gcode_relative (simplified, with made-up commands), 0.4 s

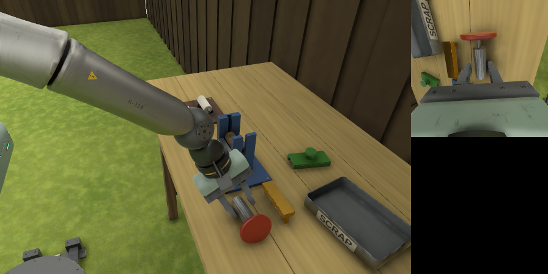R 664 -282 35, 40 -19 -89, -91 -9 -39, 39. Base. Camera 453 -666 544, 26 76 -60, 95 -33 -1

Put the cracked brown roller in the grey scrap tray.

G91 G1 X-36.7 Y47.9 Z33.6 A3.1 B7.3 C-0.5 S38.9
